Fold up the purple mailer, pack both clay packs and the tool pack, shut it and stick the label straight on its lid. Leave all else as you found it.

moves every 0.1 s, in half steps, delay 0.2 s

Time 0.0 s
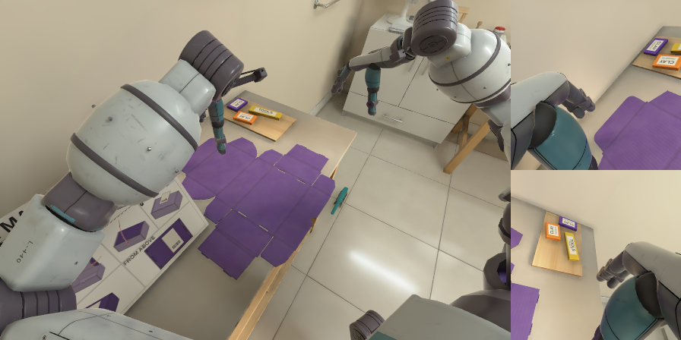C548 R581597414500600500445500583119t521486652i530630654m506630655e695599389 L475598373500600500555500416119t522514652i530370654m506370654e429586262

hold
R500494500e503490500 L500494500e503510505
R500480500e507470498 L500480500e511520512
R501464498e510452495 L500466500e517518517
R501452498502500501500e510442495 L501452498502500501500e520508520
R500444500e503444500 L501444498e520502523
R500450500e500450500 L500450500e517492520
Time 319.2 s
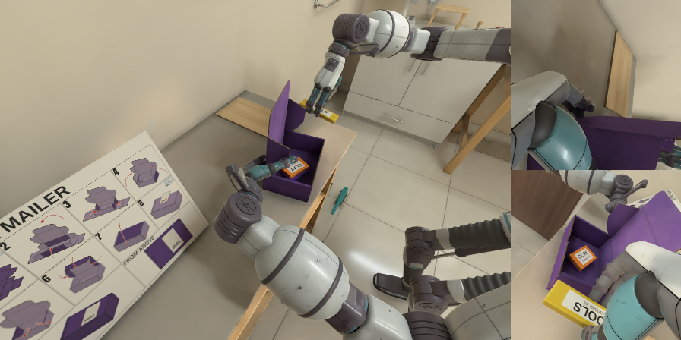C548 R563617429492600504440498420035t521530653i530586654m505585654e677587500 L521623372575500566552439441119t522514652i530371654m506370655e589637260

R504504429496536504500
R481506420494536503500
R467508413496538502500
R460508410496538502500
R460508408496538502500
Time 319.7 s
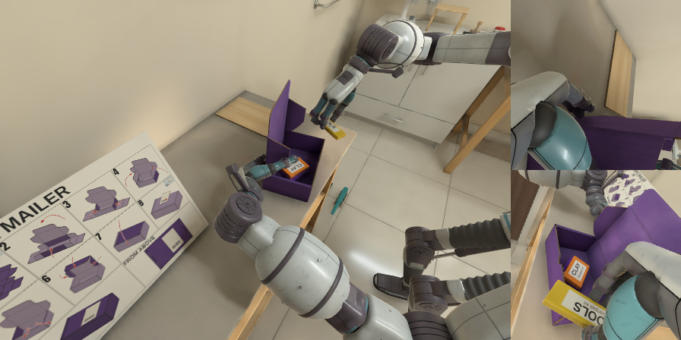C548 R567617413490599503419494442035t521530653i530585654m505585654e677591499 L522623372575500566552439441119t522514652i530371654m506370655e589637260

R458506412498538502500
R456508428498538502500
R454510451498538502500
R453514471498538502500
R452514483498536502500
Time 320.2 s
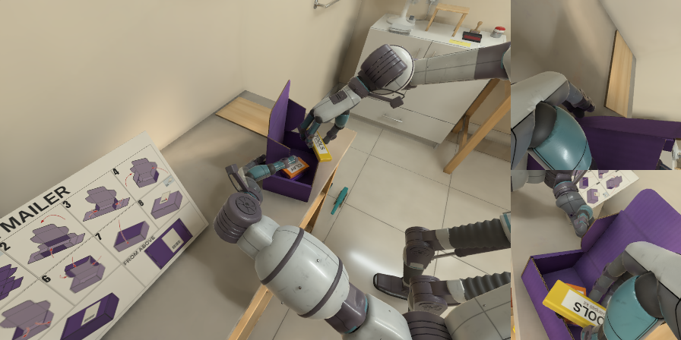C548 R554620389491600503403491479035t521530653i530585654m505585654e651609481 L521623372575500566552439441119t522514652i530371654m506370655e589636260

R450514487498536502500
R454514487498536502500e455520453
R473510491500522502500
R490504499
hold
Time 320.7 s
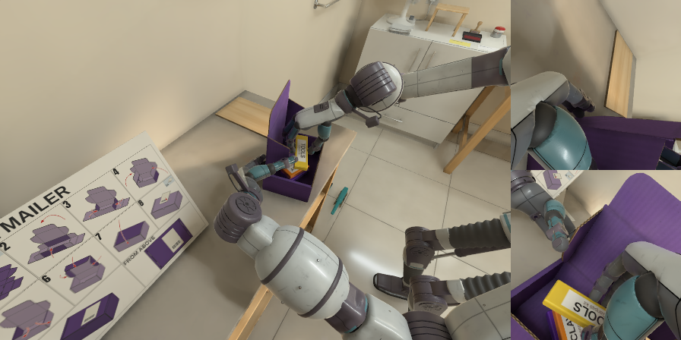C548 R542623384490599503401490512035t521530653i530586654m505585654e637618466 L521623372575500566552439441119t522514652i530371654m506370655e589636260

hold
R492536503497500488500
R484568504492500479500
R488562503494500485500
R496536502
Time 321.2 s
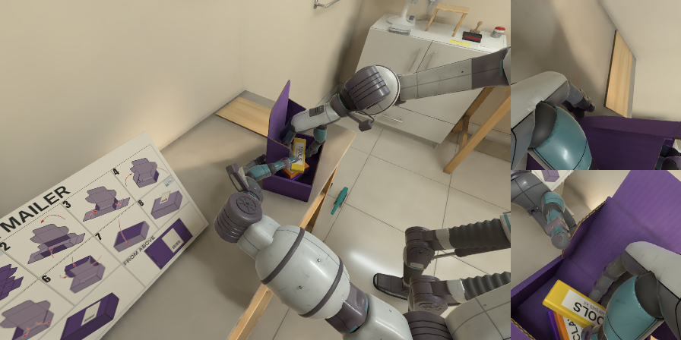C548 R541628385496600502401496513035t521530653i530585654m505585654e636619465 L522623372575500566552439441119t522514652i530371654m506370655e589636260

R500524502
R502520502t501512497i499492498m501496499
R500514500t500504500i500497500m500499500
Rt500499500i500501500m499500500
Rm500501500
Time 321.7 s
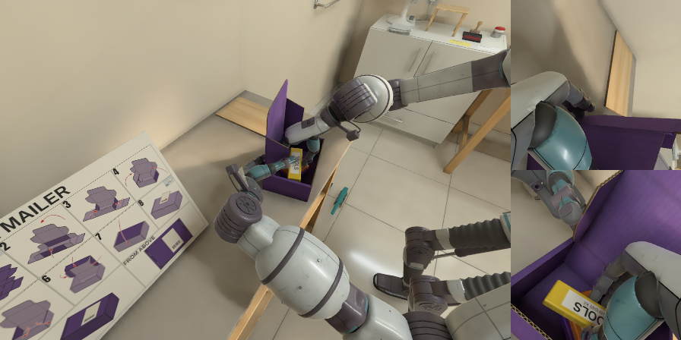C548 R540637385500600500401500513035t521530653i530586654m506586654e638622463 L522623372575500566552439441119t522514652i530371654m506370655e589636260

Ri500501500
Rt500500499i500501500m500502500
Rt500498500i500503500m500504500
Rt500493500i500507500m500508500
Rm500509500
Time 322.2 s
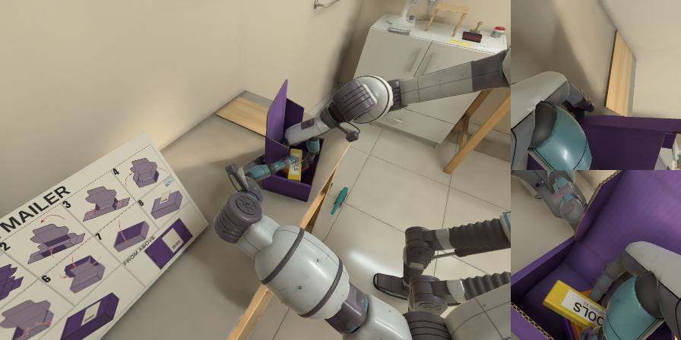C548 R540638385500600500401500513039t521528653i530588655m505587654e638622463 L521623372575500566552439441119t522514652i530371654m506370655e589636260

Rm500508500
Rt501499500
hold
Lm499501500
Lm499502500
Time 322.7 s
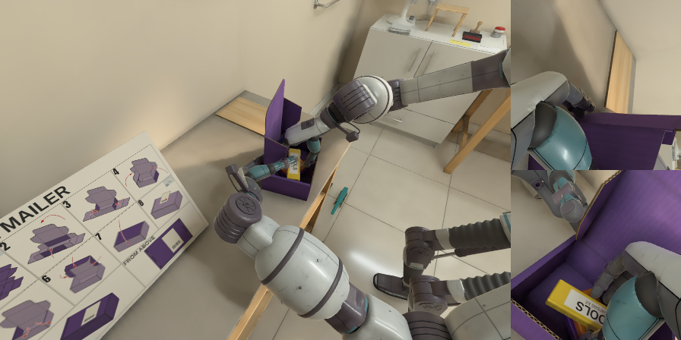C548 R540638385500600500401500513053t521522653i530594655m506596654e639622463 L521623372575500566552439441119t522514652i530371654m506369654e589636260

hold
Rm501501500
Rm501500500
R500492500
R500460500e480482504 Lm499502501
R502424500m500499500e468470505
R510410497501498508500m499499500e473468507
R517414494504498516500m499498500 Lm500502500
R519422486507502523500
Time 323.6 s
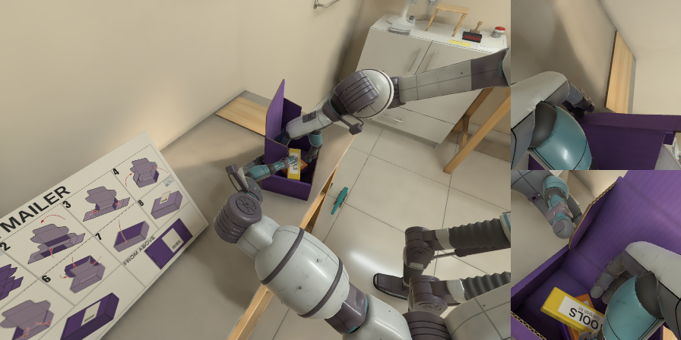C548 R540629385499600500401499513053t522522653i530594655m507596654e635619464 L521623372575500566552439441119t522514652i530371654m506370655e589637260

R516426476507508529500
R513428470508510533500
R511428469508510533500e470490483
R511430469508510533500i500499500e466486482 L500498496500492498500m500500501
R511430471508512533500e463488478 L499498494498482496500m500500501
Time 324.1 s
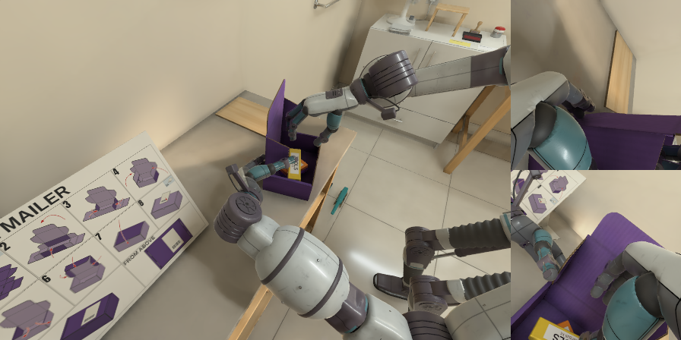C548 R543610382479598505404479516052t522522653i530594655m506594654e630616463 L521623372575500566552439441119t522514652i530371654m506371655e589636260

R511430471508512533500e459488474 L499500492497478494500m500499500
R507430471508510535500e459484474 L497498494497480494500
R494434481510508535500e466480484 L497500494497480494500
R477438492510506533500e473474495 L497498494498480496500
R460444504510504533500e487474511 L500500496500488498500
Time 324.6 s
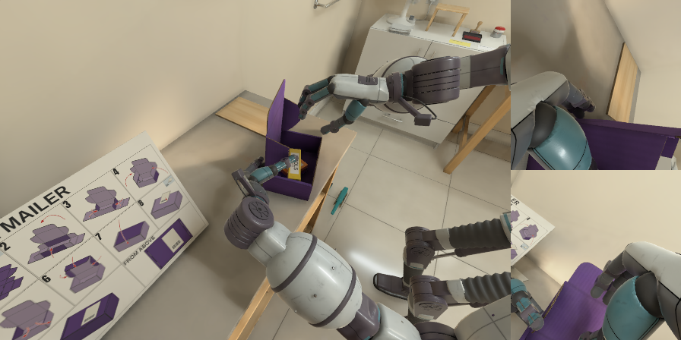C548 R545587374448584515419445523052t522522653i530593655m506594654e620612458 L521623371565498576558436450119t522514652i530371654m506370655e594639255

R447446514512500535500t500501500m500499500e498474522 L500500500500496498500
R440448521512500535500t500503500i500498500e505474528
R438448523512500537500t500501500i500499500e507476527
R436456521512498535500i500501500e509480525
R430468524510498533500i500501500e510486521
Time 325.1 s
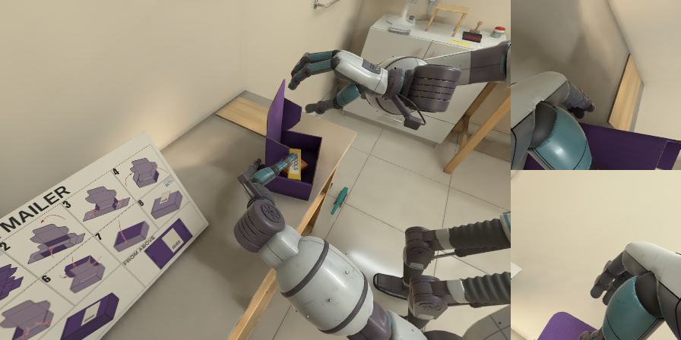C548 R535572375427564524439423520051t522522653i530593655m506594654e617605460 L520623371557498582561434456119t522514652i530371654m506370655e598640252

R418490527509498529500e512492517
R415512529507498523500e511500511
R442516520503498514500
R479508508
hold
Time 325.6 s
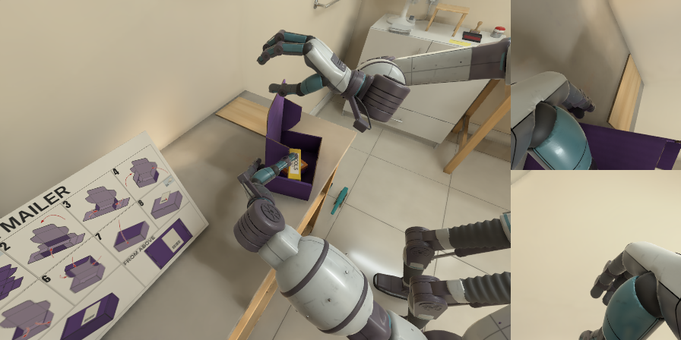C548 R513563382411536529465407511050t522523653i530593655m506593654e618601464 L520623371557498582561434456119t522514652i530371654m506370655e597640252

hold
hold
hold
R498502500
R498502500 L500500498
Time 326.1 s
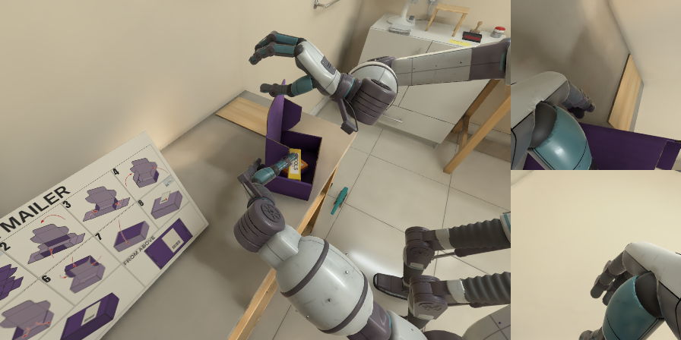C548 R510564383410534528468406511050t522523653i530593655m506593654e619602465 L520623371557498582561434456119t522514652i530371654m506370655e597640252

hold
hold
hold
R500508500 L500500504t500498501i500501501m500502500
R504516500 L503500506t500497501i500503501m500501500
R504520500 L505500508t500499500i500501500
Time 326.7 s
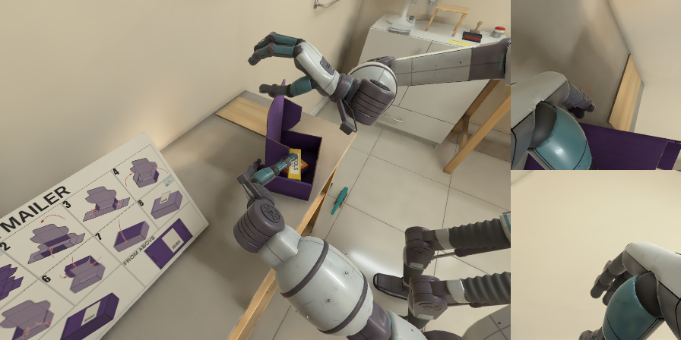C548 R510564383410534528467406511050t522523653i530593655m506593654e619602465 L520623370557498582561434456119t522514652i530371654m506370655e597640252

R504518500 L505500508t500497501i500503501m500504500
R502518500 L503500508t500497501i500503500
R502520500e506504501 L503500508500498502500t500496501m500504500
R514516497e506502503 Lt500493502i500502501m500499500
R525508491 Lt500490502i500503501m500499500
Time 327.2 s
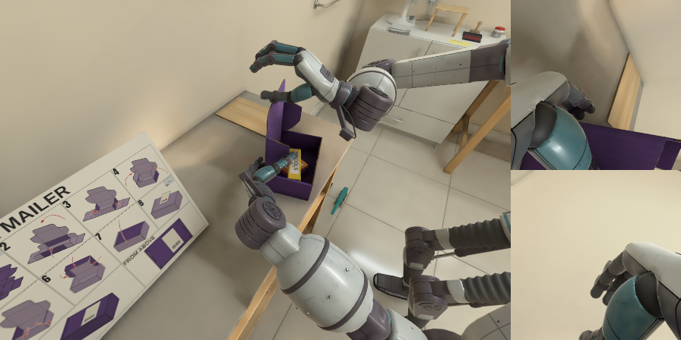C548 R511569383410534528467406511050t522523653i530593655m506593654e621605465 L521623372557498582561434456116t522511653i530375655m506374655e598641253

R529508489 Lt500488502i500506501m500501500
R529510489t499496501 Lt501488502i500507501
R529514491500500498500 Lt501490501i500502500m500503500
R527518491500500496500t499493501e508508501 Lt501495500i500498499
R523524491500500496500t499491501e508508499 Lt500503499i500493498m500499500
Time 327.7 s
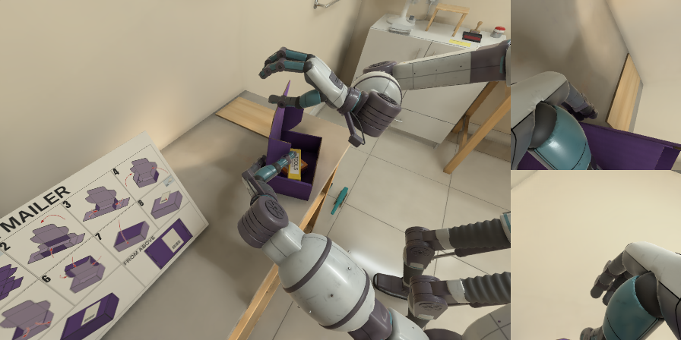C548 R517571381410534528468406511045t522527653i530593655m506593654e623607465 L521623373557499582562435456097t521499655i529386658m506375655e598641253

R521528492499500494500t499487501e508512497 Lt500517497i501486497m500499500
R517534494497500492500t500484501e510514497 Lt500518497
R513538495497500490500t500480501 Lt501512498i501487497
R508546497499500488500t500476502 Lt501501500i500494498
R500554498497500486500t500473502 Li500499499
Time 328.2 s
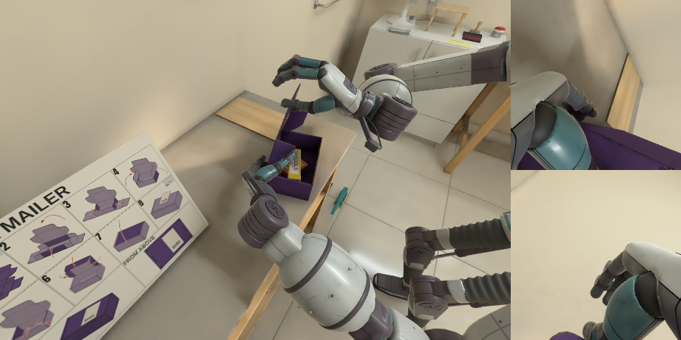C548 R525575378412539527463408512037t521536652i530593655m506593654e625609465 L521623373557499582562435456110t521508653i530379656m506376655e598641253

R500548500497502486500t501479500 Lt500493502i500501500m500501500
R504540500497502486500e506508495 L498500498502502498500t500489502i500504501m500503500
R502540498494500485500t501492500e504504500 L493504493512510495500t500487503i500505502m500504500
R498538498494500485500t500495500 L487510487519518494500t501491502
R494528501497500488500t501497501 L484516484523522491500
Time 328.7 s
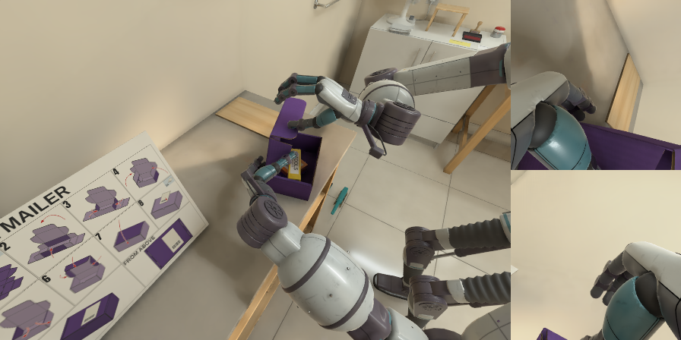C548 R527586378418551526452414515058t521515653i530593655m506593654e627612463 L521623373557498582561434456110t521506654i530376655m506377655e598641253

R498516500t501499500 L484512484523520491500t500500499i500501500
R517522494499500494500t501498501 L489506489516512496500t500500499
R537534486497500490500t501497501
R543542485495500487500t501496501e513520495 L500500500500502500500t500510498i500490497m500497500
R539546488494500483500t500498500e512516495
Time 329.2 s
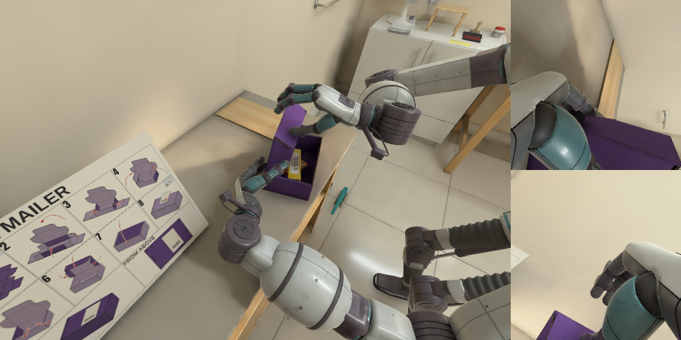C548 R528591377422558525445419518054t521519653i530593655m506593654e628614463 L518624369568481570549441436097t521498655i530382657m506379655e595642261

R525544491496500478500t500499500m500501500e505514491
R510526495
hold
R496506500500500498500 Lt500501500
hold
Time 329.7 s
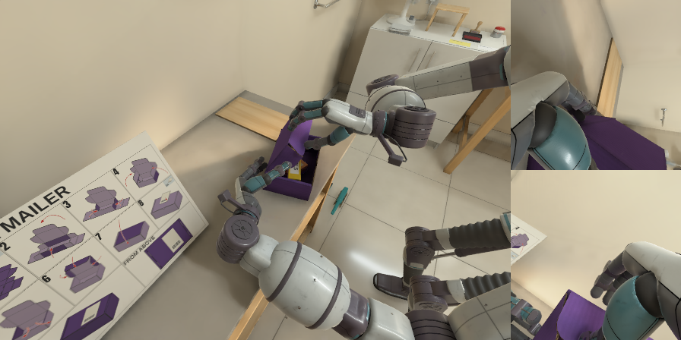C548 R538601374432570521433429521051t522522653i530593655m506594654e630618461 L518624369569480569548442435109t521507653i530378656m506376655e595642262

hold
R498500500500500500500
hold
Rt500499500
R500502500t500501500i500501500
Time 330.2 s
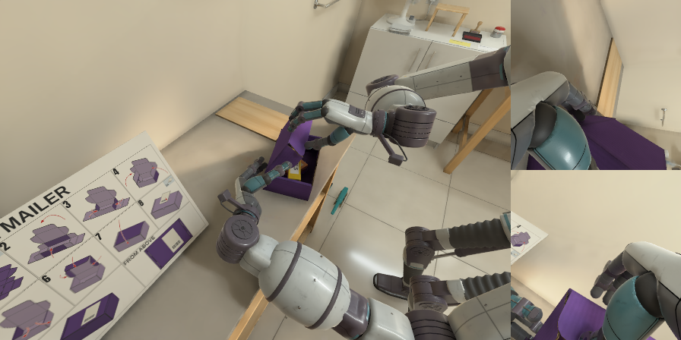C548 R538601374433571521432430521052t521521653i530593655m506594654e630618461 L518624369569480569548442435111t521508653i530378656m506376655e595642262

Rm500499500
Rt500502500
hold
R498504500
R502512500497500494500m501498500
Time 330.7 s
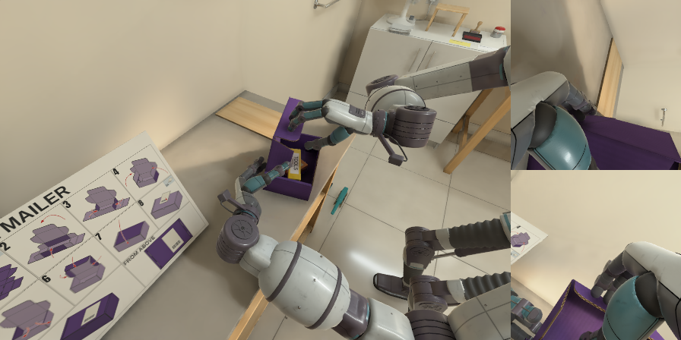C548 R538601374433571521432429521053t521521653i530594655m506595654e630618461 L518624369569480569548442435111t521508653i530378656m506376655e595642262

R504522498495500487500
R500526500491500475500
R494528501490500467500m500497500e483498488 L500502500
R490528501488500461500i500498500m500498500e478494486
R490526503488500459500m500501500e478496482
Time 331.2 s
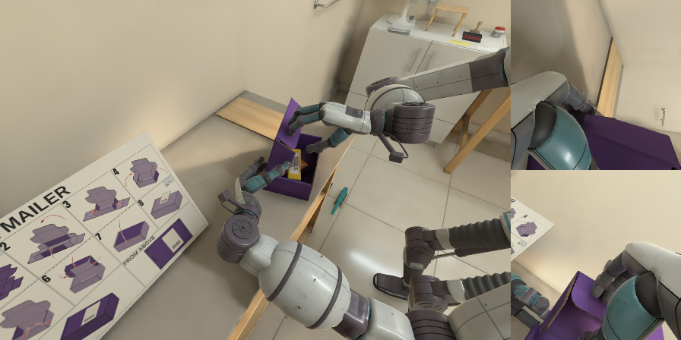C548 R539605374439577519426437523052t521522654i530595655m506594654e630619460 L519624369569480569548442435110t521508653i530378656m506376655e595642262

R490524505488500461500i500497500e480498480
R492524503488500463500e480500480 L500500500
R494514501493500477500e484498486
R498504500497500490500i500501500m499501500
hold
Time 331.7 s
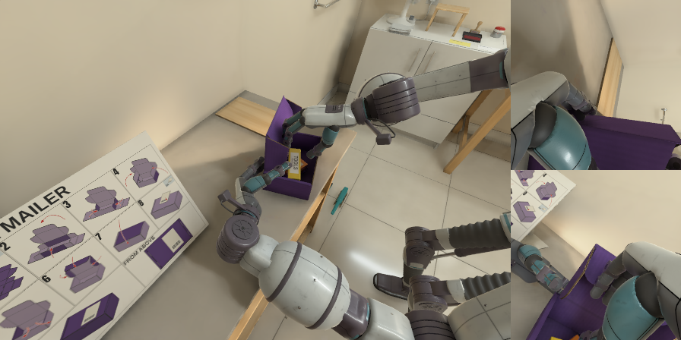C548 R539612374472595509409470528050t521522653i530592655m506593654e625619455 L518624369569480569548442435111t521508653i530378656m506376655e595642262

Rm499501501
hold
hold
R514494497 L502498498492494501500t500504499i500494498m500496500
R529486491m500501500 L506494495486486503500t500506499i500492498m500493500
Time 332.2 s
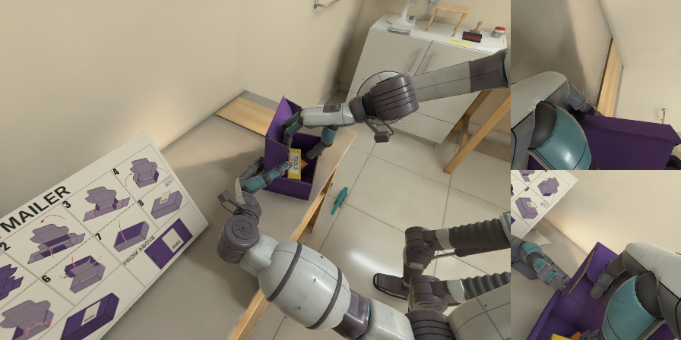C548 R539613374473596508408472529051t521522653i530593655m505594655e624619455 L518624369569480569548442435111t521508653i530378656m506375655e595642261

R537474488 L507492493485484506500m500494500
R537464488502500502500 L506492495485484506500m500498500
R523460491505500512500e486484501 L504492496483484506500
R510464497509500523500e495482513 L506494499485486506500
R504464500509500529500m501500500e502484516 L507496507490492503500
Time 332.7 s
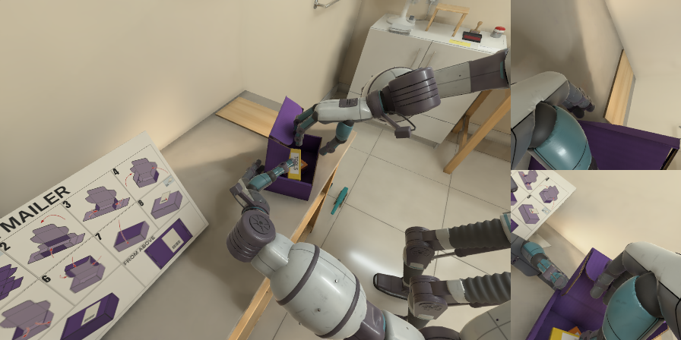C548 R546606371471595509409470528051t521522653i530593655m505594655e623618453 L519623368561492579558436449119t521514652i530370653m506369655e598641254

R506466499509500529500e504488516 L506500515
R504466502509500529500m500499500e504488516 L503500514
R500462502509500527500e500486514
R487446505503500512500e480476504
R469432507497500494500e459464490
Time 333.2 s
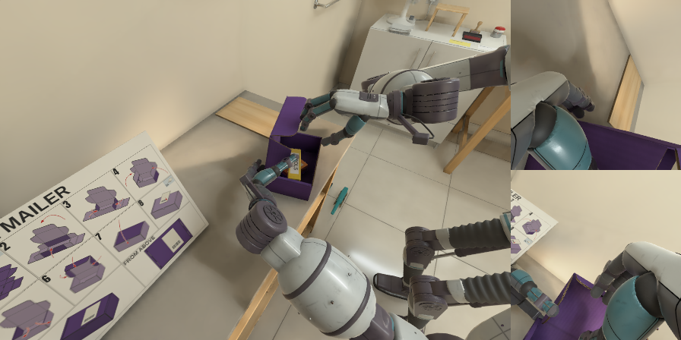C548 R547597371449585516419447525051t521522653i530593655m506594655e623614457 L520623370557498582562434456119t521514652i530370653m506369655e598640251

R449434514494500485500e452458485
R436448521494500479500e456462485
R428464524491500475500e462466484
R426476524491500475500e466470484
R426488524491500475500e470474483
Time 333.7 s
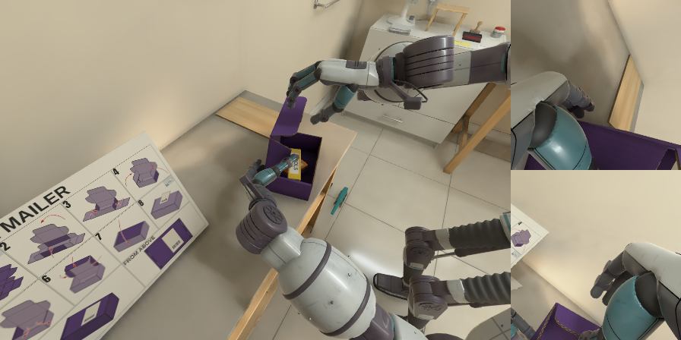C548 R535581375455588514416453526051t521522653i530593655m506593655e613605455 L520623370557498582562434456119t521514652i530370653m506369655e598641251

R432500521491500475500e474480483
R459502512494500485500
R487502505
hold
R502500500
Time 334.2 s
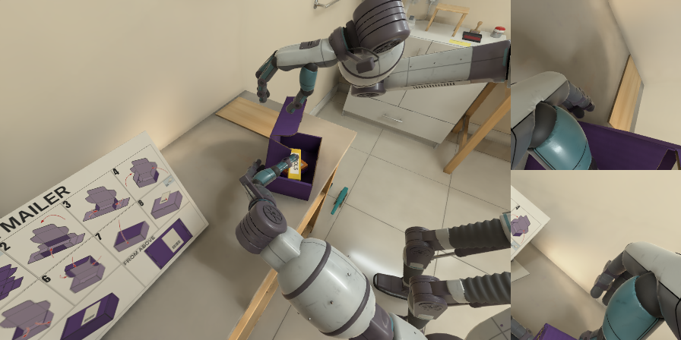C548 R520579380475596508408473529051t521522653i530593655m506593655e605599451 L520623370557498582562434456119t521514652i530370653m506369655e598641251

hold
hold
R498514500497500494500t500499500i500501500m500502500 L502502504500500504500t500497501i500502501m500503500
R500526500497500486500 L505502510503500506500i500501500m500501500
R500532502496500484500i500501500 L507504513503500508500t500490503i500505502m500504501
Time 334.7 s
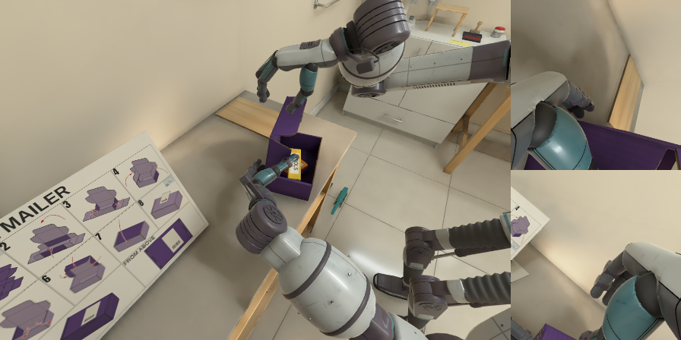C548 R520580380474596508408473529051t521522653i530593655m506593655e606599451 L520623370557498582562435456119t521514652i530370653m506370655e598641251

R498532502495500487500 L505504513503500508500t501482504i500510503m500506501
R500530500495502488500 Lt501478504i500513503m500508500
R502530500497502490500 Lt501485502i500509502m500505500
R504530498499500490500 Lt500493501i500506501m500507500
R504530498497500490500m500499500 Lt500504500i500499500m500506500
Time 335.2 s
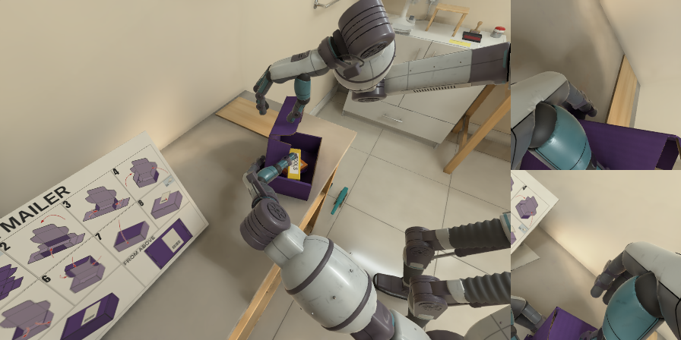C548 R521587380486599504406485530053t521522653i530594655m506595655e606602449 L522624373557500582565439455099t521498656i530381657m506376655e600642252

R502530500497500490500 L500500500t500507499i500497499m500504500
R500530500497500490500t500502500i500498500m500498500 Lt501506499i500495499
R500530500497500490500t500503500e506508501 Lm499500500
R502528500497500492500t500508499i500496499m500498499 L500500498502502500500
R500518502t501511498i500494499m500497499 L493504493510510497500t500502500i500499500m500499500
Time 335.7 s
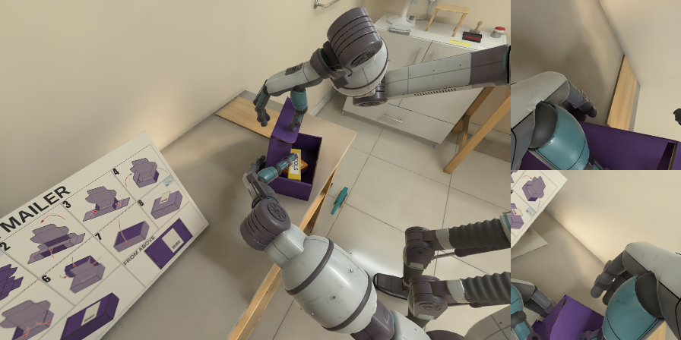C548 R522595379495600502405495530052t522521653i530594655m506594655e607606447 L522624373557500582565439455098t521499656i530382657m506379655e600642252

R500508500t500501500i500499500m500498500 L489510487517520492500
R504506500i500502501m500500501 L484512484523524491500t500507498i500496498m500498499
R510508497502500504500t500502500i500499500m500499500 L482510484523522493500i500496498
R525512493505500513500t500510498i500495499m500497499 L489506489514514497500i500497498
R539520488506500521500t500509499m500498499
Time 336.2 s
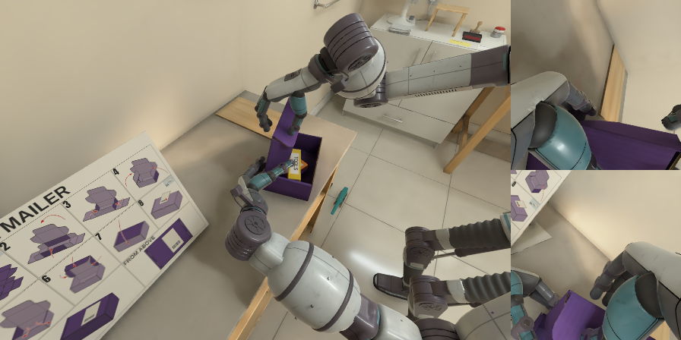C548 R523599379499600500405499530046t522525653i530591654m506592655e608607447 L520625369567486573555444438106t521504654i530380656m506376654e598642258

R545528487506500521500t500504500i500499500
R543534487506500515500t500497501i500503501m500501501
R537540488505500513500t500494501i500505501m500502501
R533544488505500513500t500493501e536524520
R531546491506500515500
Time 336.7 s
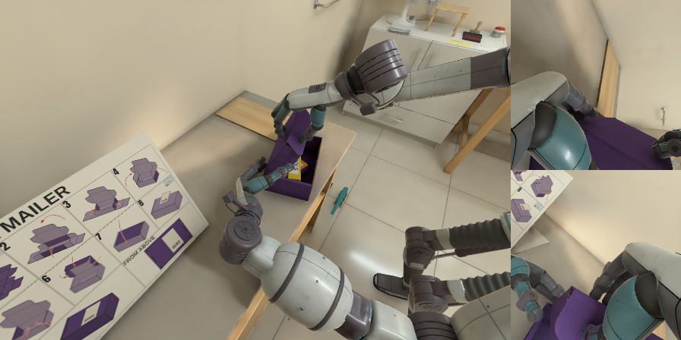C548 R533604376483598505406483530039t521530653i530588654m506590654e616613451 L519625368570483569552446434109t521508653i530381657m506375654e596642261

R529540493506500517500t500498500
R517528494503498512500t500499500
hold
hold
R498504500t500501500
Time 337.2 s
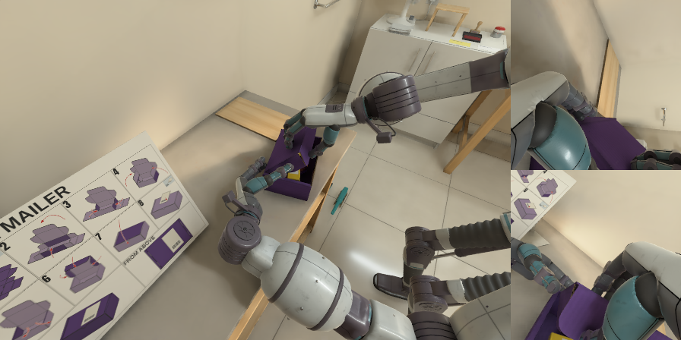C548 R540612374472596509409470529048t521523653i530591654m506591655e625619455 L519625368570483569552446434109t521508653i530381657m506375654e596642261

R500506500502500504500t500504500i500498500m500499500
R504514500506502515500t501507499i500497499m500498499
R510524497509502527500
R514530497509500531500i500497500 Lm500501501
R516532496509500531500e542518520
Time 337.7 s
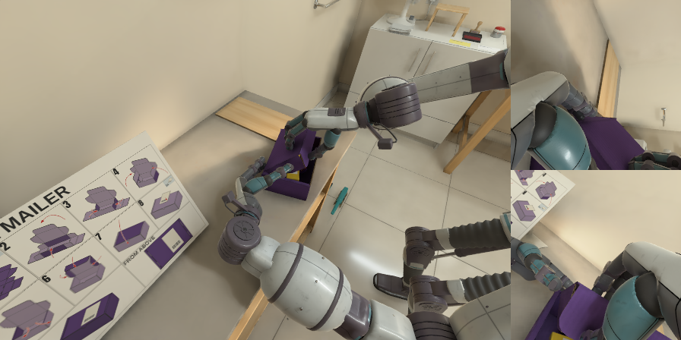C548 R540614373465593511411464529047t521524653i530590654m506591654e626620455 L519625368570483569552446434110t521508653i530381657m506375654e596642261

R514532497509500529500 Lm499503501
R512534495509500525500t500506500
R512532495506500517500 Lm499504501
R512530497m500499500
R508518499497500492500 Lm499504501
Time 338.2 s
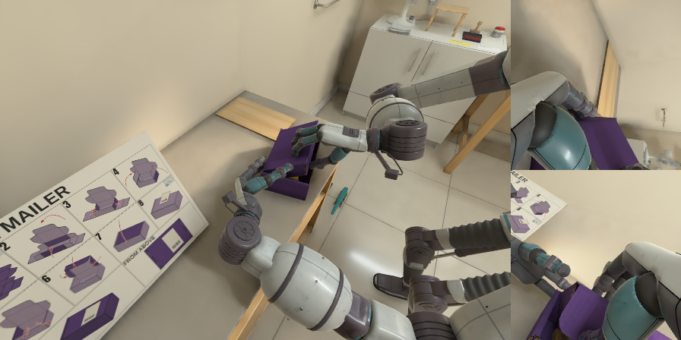C548 R544621372444581518423441525046t521524653i530590655m506590654e637626459 L519625368570483569552446434110t521508653i530381657m506374654e596642261

R502506502493500477500e485492496 Lm499504500
R502500502491500469500t500504499i500496499m500497500 Lm499504500
R502498502490500467500t500503500i500497500
R506500499491500471500t500501500i500499500m500499500 Lm499504500
R510502501491500477500t500499500i500502500m500501500e485496494
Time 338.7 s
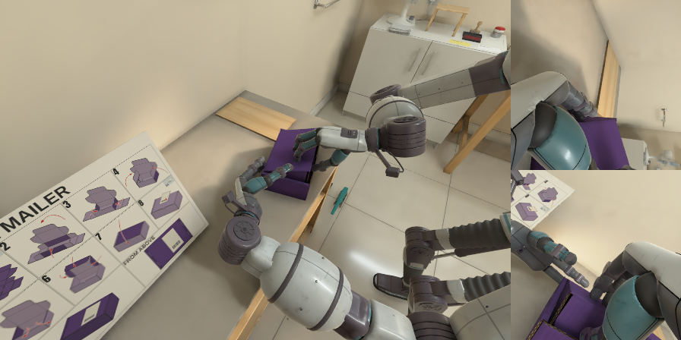C548 R546624372457589514415454527041t521528653i530588654m506590654e637626458 L519625368570483569552446434109t521508653i530381657m506375655e596642261

R516510500497500490500t500499500i500503500
R520514502500500502500t500498500m500501500 Lm500501500
R520520500500500498500t500498500i500502500m500500499 Lm500499500
R514524499497500488500 Lm501498500
R506520495494500485500t500495500i500504500m500503499 Lm501498500
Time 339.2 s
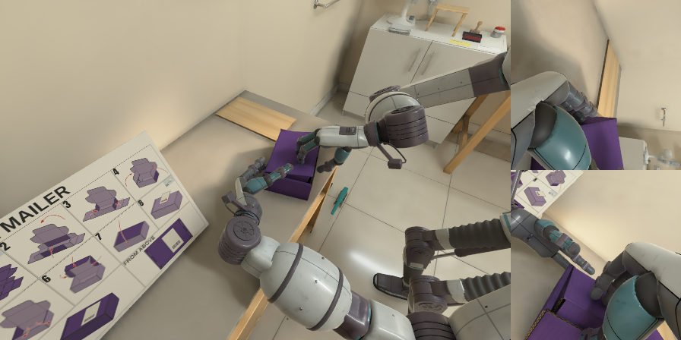C548 R550627372467594511411465529045t521526653i530591654m506593654e636627457 L519625368570483569552446434108t521508653i530381657m505378654e596642261

R502516498495500487500t500493500i500507500m500506500
R502514500497500488500i500507500m500507501
R502512500497502490500i500506500m500503501
Ri499504500m500500501
R500506500500500496500
